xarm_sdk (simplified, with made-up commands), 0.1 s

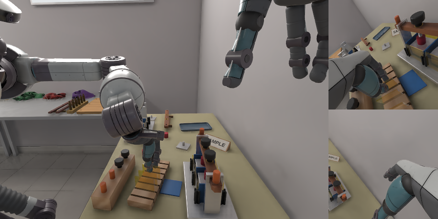R 679 -611 430, 0 0 -100, 100 0 0, 119, tips 21 -14 152, 30 130 154, 6 130 155. L 588 -282 78, 0 0 -100, -61 -79 -1, 4, tips 22 -46 153, 34 -70 155, 9 -72 154. Base. Camera 446 -784 461, 35 88 -32, 93 -37 -2
right.set_servo_cartesian([679.3, -611.3, 430.3, -179.9, 0.0, 90.0])
right.set_gripper_position(850)
right.move_thumb(21.3, -13.6, 151.9)
right.move_index(29.9, 129.6, 153.6)
right.move_middle(5.7, 130.3, 154.5)
left.set_servo_cartesian([588.5, -282.3, 77.6, -179.7, 0.0, -37.9])
left.set_gripper_position(30)
left.move_thumb(21.6, -46.3, 153.5)
left.move_index(33.6, -70.4, 154.9)
left.move_middle(9.2, -71.6, 154.2)
base.move(0.0, 0.0, 0.0)

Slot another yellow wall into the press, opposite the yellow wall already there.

right.set_servo_cartesian([679.5, -611.5, 430.1, -179.9, 0.0, 90.0])
right.move_thumb(21.2, -13.5, 151.9)
right.move_index(30.0, 129.5, 153.6)
right.move_middle(5.7, 130.2, 154.5)
left.set_servo_cartesian([587.6, -283.3, 76.3, -179.7, 0.0, -37.9])
left.set_gripper_position(0)
left.move_thumb(21.5, -49.5, 153.4)
left.move_index(33.6, -66.0, 154.9)
left.move_middle(9.3, -67.1, 154.2)
base.move(-0.1, 0.2, 0.0)
